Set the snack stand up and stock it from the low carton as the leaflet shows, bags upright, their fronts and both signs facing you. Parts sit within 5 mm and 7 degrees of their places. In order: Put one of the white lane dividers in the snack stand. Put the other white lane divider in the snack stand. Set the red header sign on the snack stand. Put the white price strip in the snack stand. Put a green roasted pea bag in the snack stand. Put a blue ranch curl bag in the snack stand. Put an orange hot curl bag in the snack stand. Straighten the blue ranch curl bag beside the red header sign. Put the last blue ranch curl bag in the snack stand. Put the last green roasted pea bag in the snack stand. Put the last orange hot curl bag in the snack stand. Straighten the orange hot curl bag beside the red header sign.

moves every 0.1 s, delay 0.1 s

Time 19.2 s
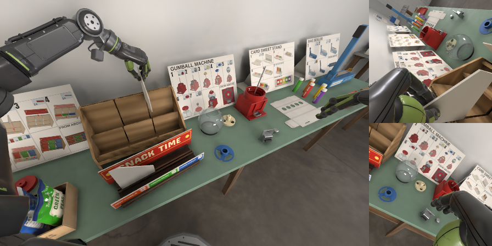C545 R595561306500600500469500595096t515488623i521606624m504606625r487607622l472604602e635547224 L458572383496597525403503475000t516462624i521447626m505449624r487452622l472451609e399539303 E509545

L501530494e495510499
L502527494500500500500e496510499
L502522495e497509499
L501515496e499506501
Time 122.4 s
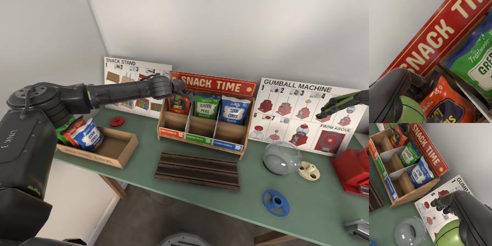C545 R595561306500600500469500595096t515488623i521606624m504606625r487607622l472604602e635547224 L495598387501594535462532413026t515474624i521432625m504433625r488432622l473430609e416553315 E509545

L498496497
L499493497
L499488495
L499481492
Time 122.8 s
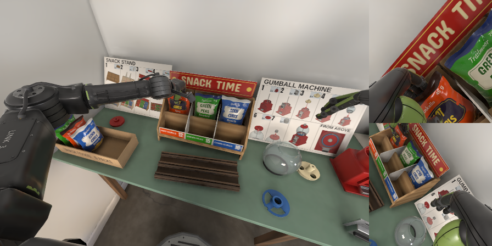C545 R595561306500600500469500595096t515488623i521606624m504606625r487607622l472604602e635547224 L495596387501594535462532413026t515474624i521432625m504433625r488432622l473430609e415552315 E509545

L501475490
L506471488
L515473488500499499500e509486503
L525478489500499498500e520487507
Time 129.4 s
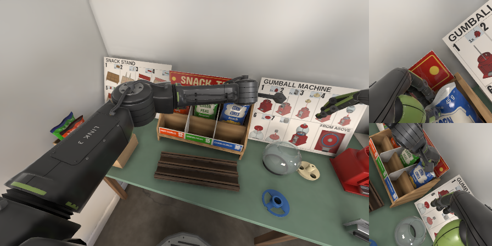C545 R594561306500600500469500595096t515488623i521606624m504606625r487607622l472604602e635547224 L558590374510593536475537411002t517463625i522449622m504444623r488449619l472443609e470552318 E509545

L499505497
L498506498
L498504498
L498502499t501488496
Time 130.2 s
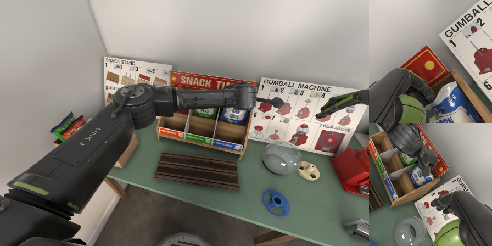C545 R594561306500600500469500595096t515488623i521606624m504606625r487607622l472604602e635547224 L558594374510593536475537411002t518463625i522448622m504444623r488449619l472443609e470554318 E509545

hold
hold
hold
Lt497510499i499485504m500491502r499484503l500491500
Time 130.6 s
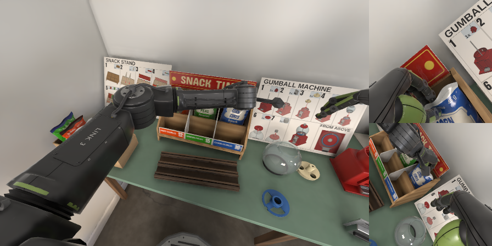C545 R594561306500600500469500595096t515488623i521606624m504606625r487607622l472604602e635547224 L558594374510593536475537411002t518463625i522448622m504444623r488449619l472443609e470554318 E509545

Lt496512499i498482504r499481503
Lt496512499i498481504r500482502l500491500
Lt498506500i499493501r500494501l500495500
Lt500500501i501502500m500497501r500501500
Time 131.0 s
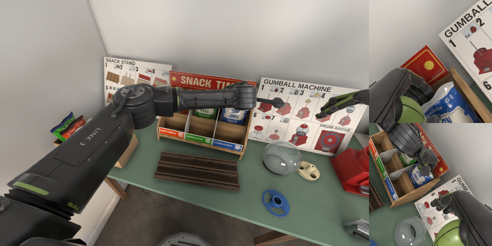C545 R594561306500600500469500595096t515488623i521606624m504606625r487607622l472604602e635547224 L558594374510593536475537411027t514475624i520429626m504436625r488430622l472433609e470554318 E509545

Lt501497501i501505499m500497501r500504500
L498497499
L498493497m500497501
L497489495
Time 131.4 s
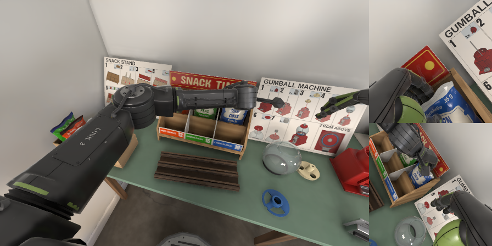C545 R594561306500600500469500595096t515488623i521606624m504606625r487607622l472604602e635547224 L558593373510593536475537411023t515472625i521434625m504434626r488434622l472432609e470554318 E509545

L496482492m500501500
L496477489
L496476488
L496478490
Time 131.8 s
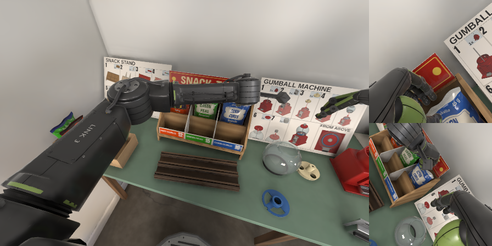C545 R594561306500600500469500595096t515488623i521606624m504606625r487607622l472604602e635547224 L557585369510593536475538411022t515472625i521434625m504435626r488434622l472432609e468550319 E509545

L497484493
L498490495
hold
L498498499
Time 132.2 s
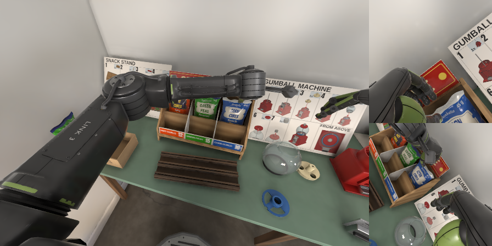C545 R594561306500600500469500595096t515488623i521606624m504606625r487607622l472604602e635547224 L557580368510593536475537411022t515472625i521434625m504435626r488434622l472432609e467547319 E509545

hold
hold
L493499499500499499500t500507500i500493500m500492500r500493500l500493500
L487500498499497499500e493498502
L477501498499495499500e486496503
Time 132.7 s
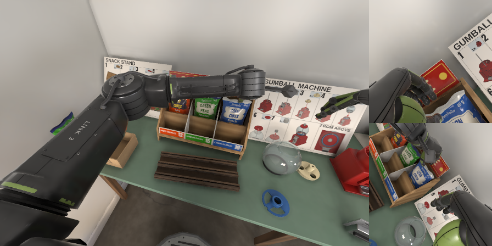C545 R594561306500600500469500595096t515488623i521606624m504606625r487607622l472604602e634547224 L556580368510593536475537411024t515473625i521433625m504434626r488433622l472431610e466547319 E509545

L468501497498492499500e481500504
L457503496497489499500r500499500l500499500e474504505
L451501496497487499500e470500504
L446503496497486499500e468502503
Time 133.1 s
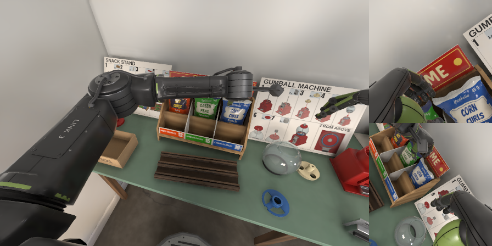C545 R594561306500600500469500595096t515488623i521606624m504606625r487607622l472604602e634547224 L543582367508594534486535407036t515479625i521427625m504427626r488427622l472425609e457548321 E509545

L445504496497486499500e466502501
L445503496497486499500e466500499
Re500501501 L445504495497485499500
L445502495497485498500
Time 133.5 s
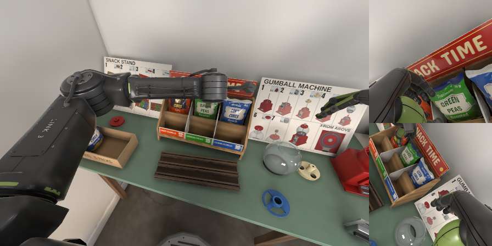C545 R594560306500600500469500595096t515488623i521606624m504606625r487607622l472604602e635547224 L520583365503595532506532405036t515479625i521427625m504427626r488427622l473425609e442547321 E509545

L445502496497485498500
L445506496496485499500
L445503496496486499500
L445503496496486499500
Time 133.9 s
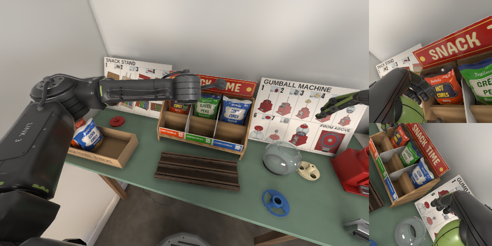C545 R595561306500600500469500595096t515488623i521606624m504606625r487607622l472604602e635547224 L494586363499596527530526408036t515479625i521427625m504427626r488427622l473425609e423550317 E509545

L445503496497485499500e465502487
L445504496497485499500e466500485
L445503497497486499500
L446504496497486499500
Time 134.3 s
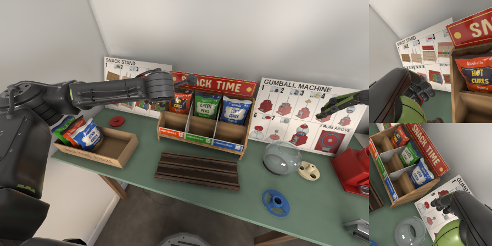C545 R595561306500600500469500595096t515488623i521606624m504606625r487607622l472604602e635547224 L473587362496597523548522415036t515479625i521427625m504427626r488427622l473425609e411550313 E509545

L445503496497486499500
L445504496497486499500
L445504496497485499500e472501478
L445503496497485498500e474498477
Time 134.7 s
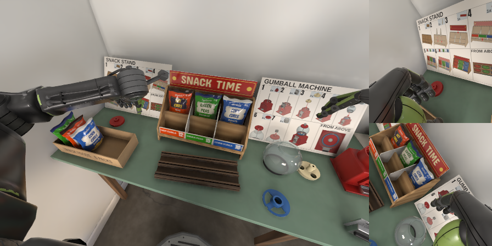C545 R595560306500600500469500595096t515488623i521606624m504606625r487607622l472604602e635547224 L447589360494598517567516427036t515479625i521427625m504427626r488427622l473425609e395552301 E509545

L445503496497486498500e475499476
L445504496497486499500e478501476
L445504496497486499500e481501477
L446503496497486499500e482500478
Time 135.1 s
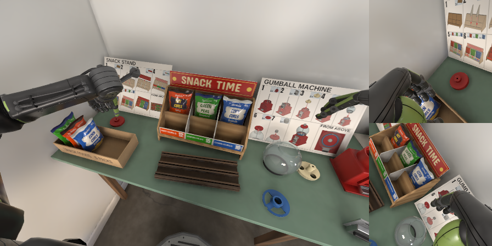C545 R595561306500600500469500595096t515488623i521606624m504606625r487607622l472604602e635547224 L423591359493599511581512443036t515479625i521427625m504427626r488427622l473425609e385553291 E509545

L446504496497485499500e486500480
L450506497497485499500
L456509497498487499500
L465511497498489499500
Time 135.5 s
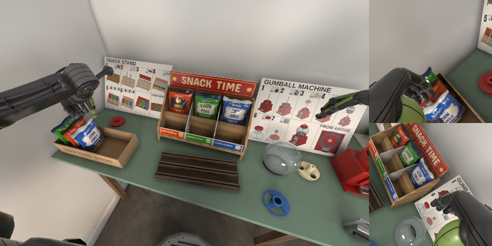C545 R595561306500600500469500595096t515488623i521606624m504606625r487607622l472604602e635547224 L401595357494600504592507461036t515479625i521427625m504427626r488427622l473425609e380553283 E509545

L474512497498490499500
L485511498499493500500
L494508499500496500500
L499504499500498500500
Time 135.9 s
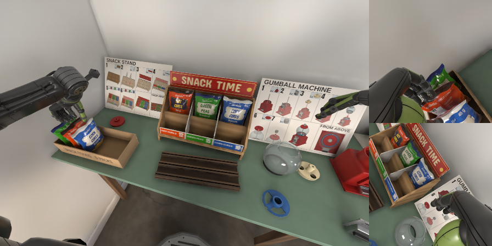C545 R595561306500600500469500595096t515488623i521606624m504606625r487607622l472604602e636547224 L392599356495600501596505472036t515479625i521427625m504427626r488427622l473425609e379554282 E509545

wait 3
L500499499
hold
L501499499
hold
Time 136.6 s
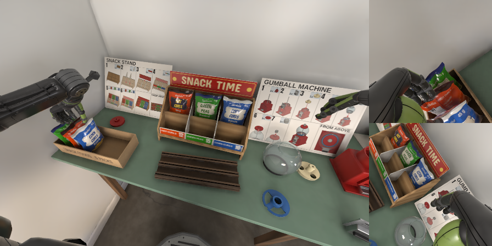C545 R595561306500600500469500595096t515488623i521606624m504606625r487607622l472604602e636547224 L391601356495600501596505474036t515479625i521427625m504427626r488427622l473425609e379555282 E509545

L501499499
hold
hold
L501503499
L502508498
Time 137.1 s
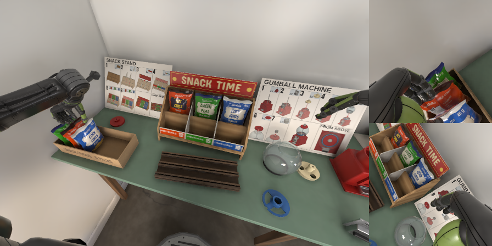C545 R595561306500600500469500595096t515488623i521606624m504606625r487607622l472604602e635547224 L392601356495600501596505474036t515479625i521427625m504427626r488427622l473425609e379555282 E509545

L502516498
L502523498500499500500
L501526499
L499524499
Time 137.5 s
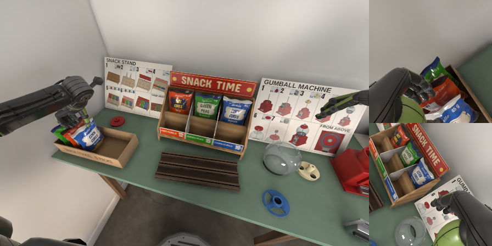C545 R595561306500600500469500595096t515488623i521606624m504606625r487607622l472604602e635547224 L393608356495600501597505474036t515479625i521427625m504427626r488427622l473425609e380557283 E509545

L499517499
L499509499
L500503499
hold
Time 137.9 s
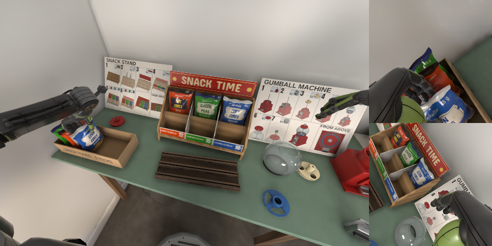C545 R595561306500600500469500595096t515488623i521606624m504606625r487607622l472604602e636547224 L392616356495600501597505475036t515479625i521427625m504427626r488427622l473425609e380559283 E509545

hold
hold
hold
Lt502483500i501507501m500508501r499508501l500512500
Lt502482499
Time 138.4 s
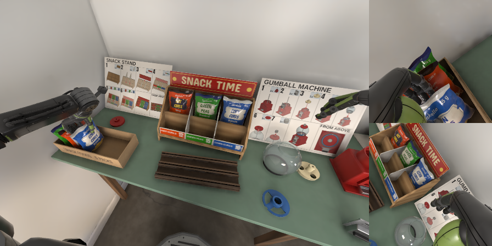C545 R595561306500600500469500595096t515488623i521606624m504606625r487607622l472604602e635547224 L393616356495600501597505475036t515479625i521427625m504427626r488427622l473425609e380559283 E509545

Lt502482499i501507501m500509501r499508501l500511500
Li500508500m500511499r501510499
Li499509499m500511498r501509499
Li499511498m500512496
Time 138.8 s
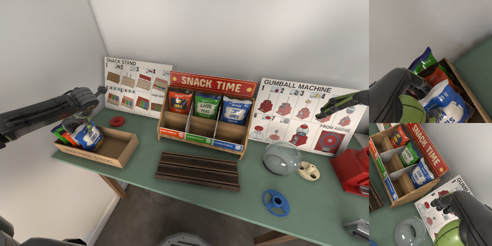C545 R595561306500600500469500595096t515488623i521606624m504606625r487607622l472604602e635547224 L393616356495600501597505475012t517463625i522435627m504437627r487438622l472437610e380559283 E509545

Li499511498m500509497
Li500509498
hold
hold
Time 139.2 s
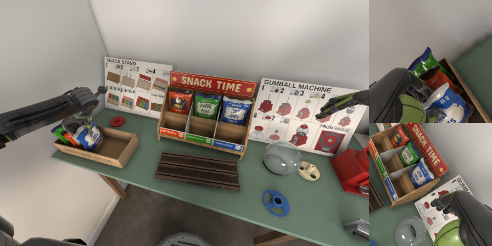C545 R595561306500600500469500595096t515488623i521606624m504606625r487607622l472604602e635547224 L393616356495600501597505475005t517465626i521444626m504445625r488443622l472438610e380559283 E509545

hold
hold
hold
hold
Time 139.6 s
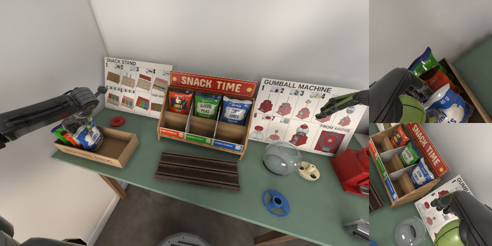C545 R595561306500600500469500595096t515488623i521606624m504606625r487607622l472604602e635547224 L393616356495600501597505475005t517465626i522445626m504445625r488443622l472438610e380559283 E509545

hold
L500495499
L500490499
L500482499
L500475499e499491500
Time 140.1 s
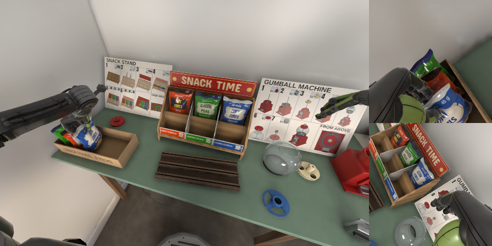C545 R595561306500600500469500595096t515488623i521606624m504606625r487607622l472604602e636547224 L393612356495600501597505475005t517465626i522445626m504445625r488443622l472438610e380558283 E509545

L500465498500501500500e498488498
L500457498500503500500
L501452499500505500500
L503451499500508500500
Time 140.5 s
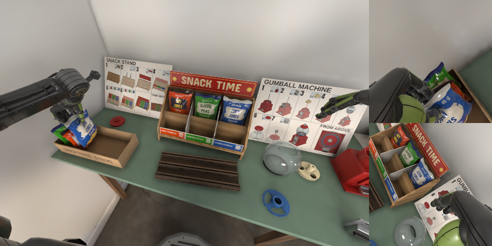C545 R595561306500600500469500595096t515488623i521606624m504606625r487607622l472604602e636547224 L393595356495600502595505471005t517465626i522445626m504445625r488443622l472438610e379553282 E509545

L509455498500510500500
L517461498500511500500
L529471499500511500500
L539480499500512500500e508491512
